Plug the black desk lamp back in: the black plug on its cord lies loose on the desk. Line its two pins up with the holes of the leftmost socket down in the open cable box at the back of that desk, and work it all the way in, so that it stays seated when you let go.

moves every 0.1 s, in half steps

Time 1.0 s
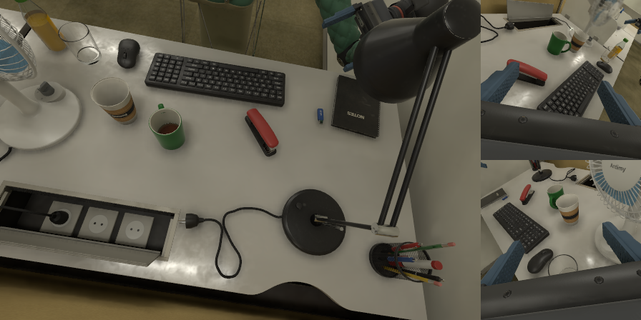C567 R382590392568538437431504428110e326662508 L565594360410527465460480589110e640677453

R501498502 L501498502
R501496502
R501494502
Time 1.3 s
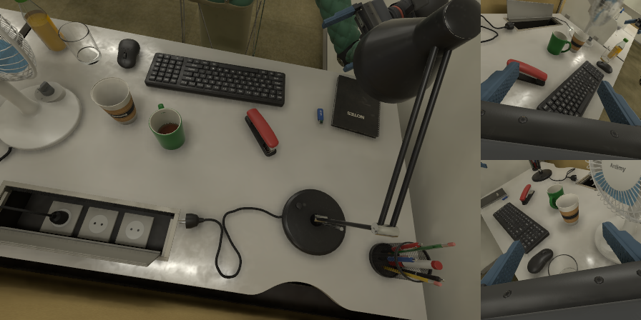C567 R382590392568538437431504428110e326662508 L565594360410527465460480589110e640677453

R501490502e499492498 Le495498504
R501488502e500488500
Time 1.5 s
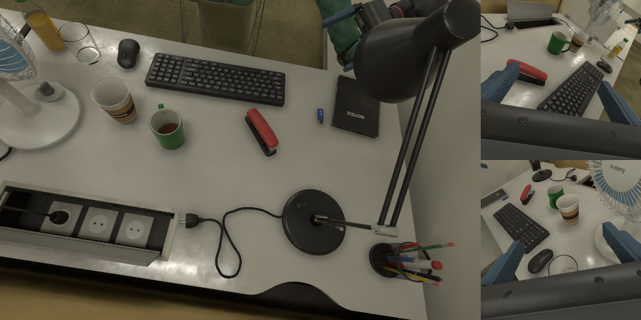C567 R382589392568538437431504428110e326662508 L565594360410527465459480589110e640677453

R501484502e500484500 Le493494511
R501482502e499482498 Le492494513
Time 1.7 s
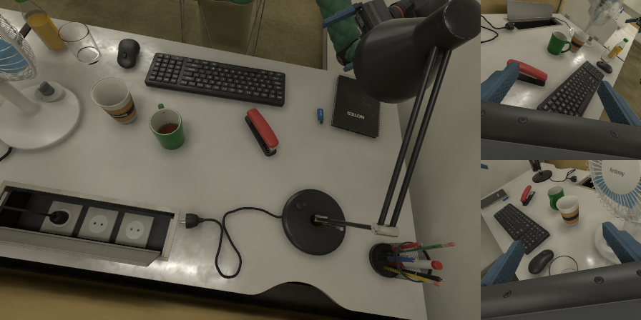C567 R382588392568538437431504428110e326660508 L565594360410527465459480589110e639676454

R501476502e499478498 L501500502e490492514
R501474502e499476498 Le489490517
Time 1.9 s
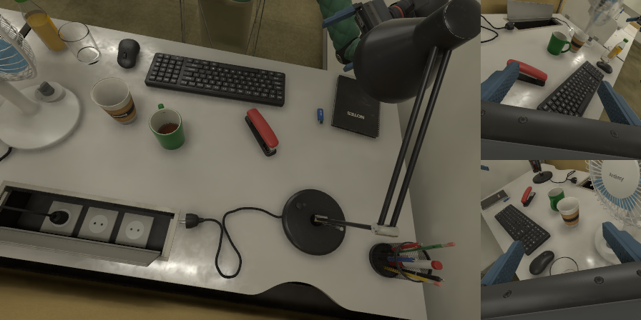C567 R382586392568538437431504428110e326658508 L565594360410527465459480589110e638675456

R501472502e497472499 Le487488517
R501468502e497470499 Le486486520
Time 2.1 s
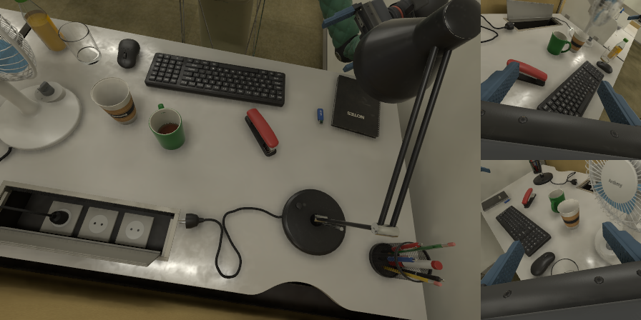C567 R382583392568538437431504428110e326655508 L565594360410527465459480589110e637674458

R501466504e499466498 Le485484522
R501464504e499464498 Le485482522
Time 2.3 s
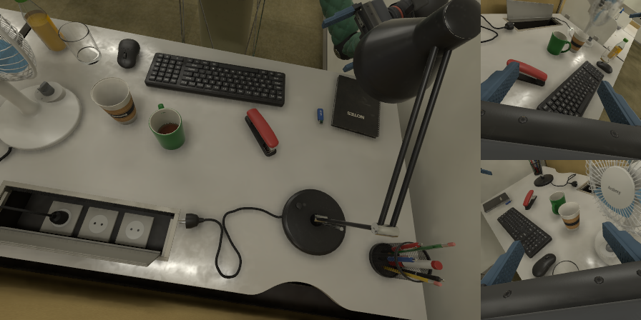C567 R382579392568538437431504428110e326652508 L565594360410527465460480589110e635673460

R503462501e499462498 Le483480525
R503458501e497458499 Le482478526
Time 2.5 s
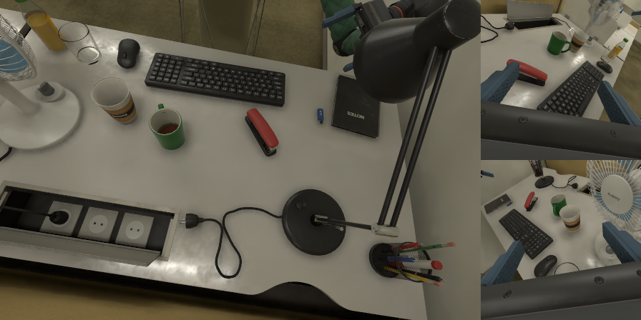C567 R382575392568538437431504428110e326648508 L565594360410527465459480589110e634670463

R501456502e499456498 Le482476528
R501456502e499458498 Le482474528
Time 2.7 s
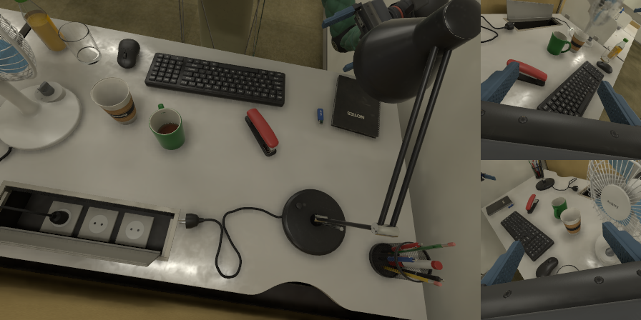C567 R382571392568538437431504428110e326643508 L565594360410527465459480589110e631668466

R501454502e499456498 Le482474528
R501454502e497454497 Le482474526
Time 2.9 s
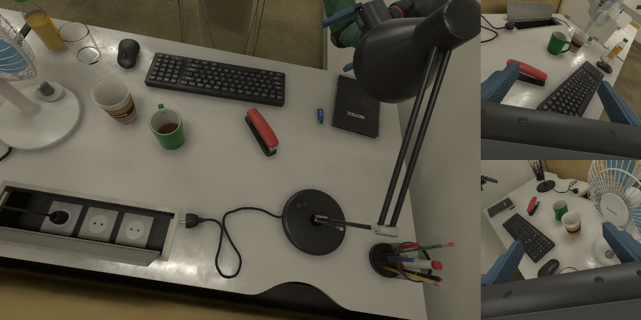C567 R382566392568538437431504428110e326639508 L565594360410527465459480589110e629665470

R501450502e495452498 Le482472526
R503450501e497452497 Le482470526
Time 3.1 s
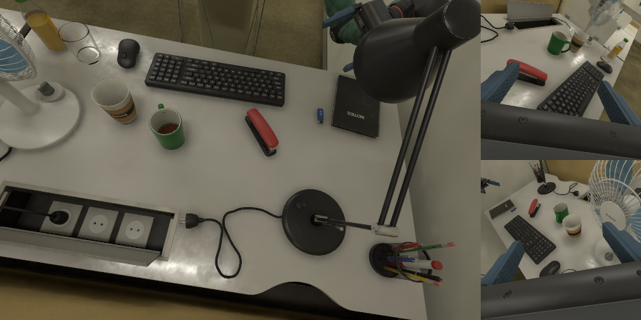C567 R382561392568538437431504428110e326634508 L565594360410527465459480589110e627662473

R503450501e497452497 Le482468526
R503450503e497452497 Le483468525
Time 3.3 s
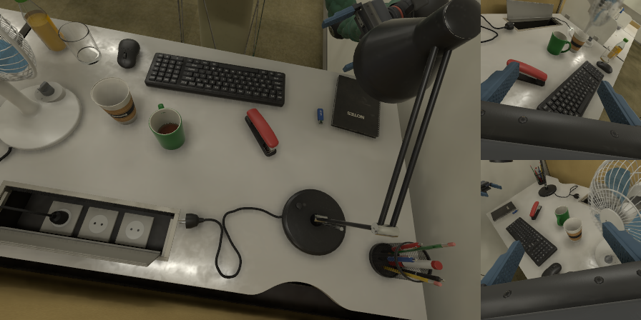C567 R382556392568538437431504428110e326628508 L565594360410527465459480589110e625659476

R501452504e497456497 Le483470523
R501450502e496452495 Le485468522
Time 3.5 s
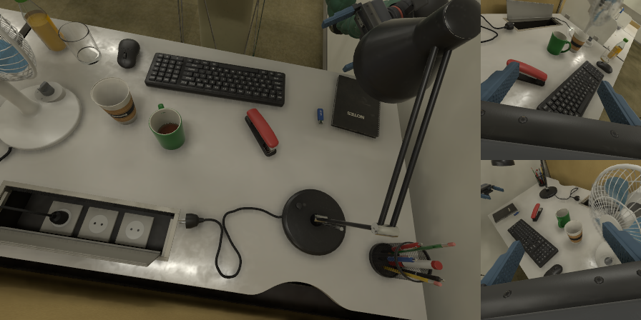C567 R382551392568538437431504428110e326624508 L565594360410527465459480589110e623656479

R503452501e497454497 Le485466522
R503456501e499456498 Le484468521
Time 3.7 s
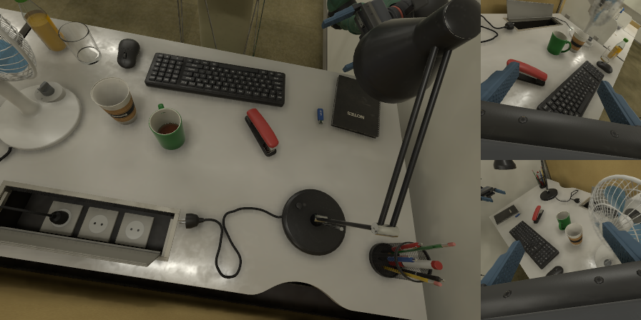C567 R382546392568538437431504428110e325619508 L565594360410527465459480589110e622652481

R503456501e499456498 Le484466521
R501456502e499458498 Le484466521
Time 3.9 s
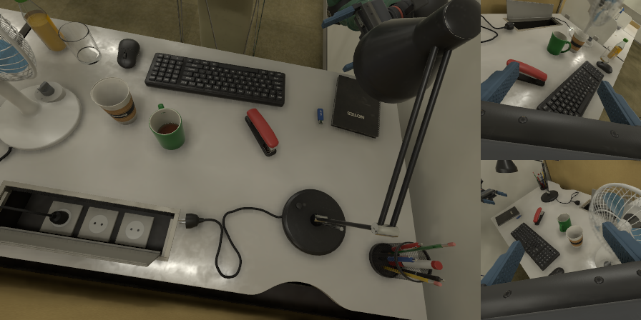C567 R382542392568538437431504428110e325614508 L565594360410527465459480589110e620649484

R501456504e499458498 L503498501e485466518
R503456503e500458500 Le485466516
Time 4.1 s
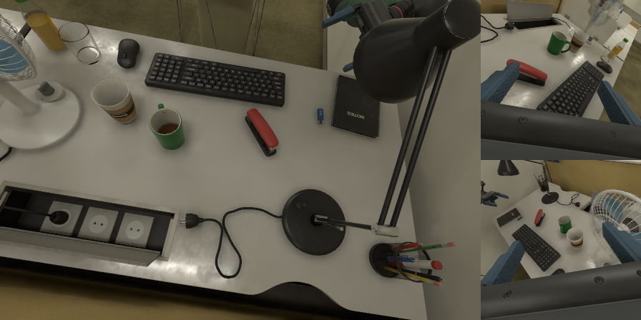C567 R382538392568538437431504428110e326610508 L565594360410527465459480589110e618645486

R503460503e502460499 Le485464516
R503464501e503464501 Le485466516
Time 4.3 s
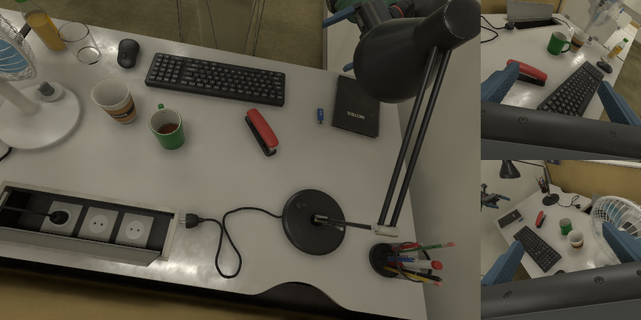C567 R382534392568538437431504428110e326606508 L565594360410527465459480589110e616641489

R503464501e503464501 Le486466514
R503468501e501468502 Le489472510
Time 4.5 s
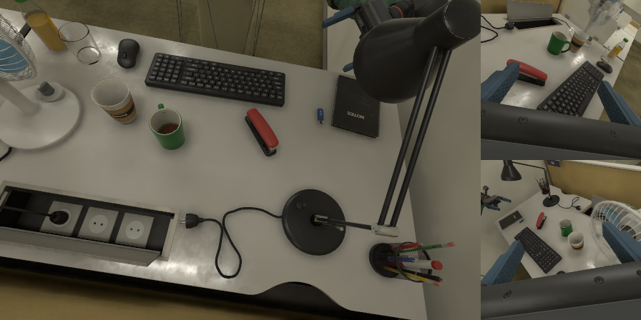C567 R382530392568538437431504428110e326602508 L565594360410527465459480589110e615638491

R503470503e500470500 Le492476507
R503474503e499474498 Le494480506
